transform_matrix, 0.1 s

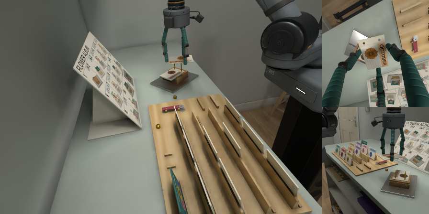R 421 -277 137, 0 0 -100, -33 94 0, 87. Camera 606 514 461, -9 -81 -58, -98 17 -9
matrix: -0.945 -0.327 0.001 0.421 -0.327 0.945 0.001 -0.277 -0.001 0.001 -1.000 0.137; gripper: 0.087

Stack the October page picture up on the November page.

matrix: -0.770 -0.638 0.000 0.431 -0.638 0.770 0.001 -0.299 -0.001 0.001 -1.000 0.137; gripper: 0.076
